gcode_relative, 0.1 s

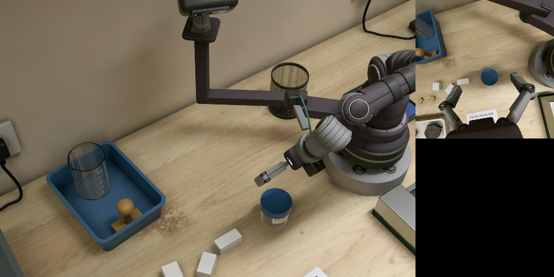R 174 -167 162, -32 -35 -88, -74 67 0, 92. Camera 813 -163 951, -65 -13 -75, -19 98 -1

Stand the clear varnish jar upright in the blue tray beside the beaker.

G91 G1 X1.0 Y3.3 Z-14.4 A-2.9 B2.0 C1.0 S92.0
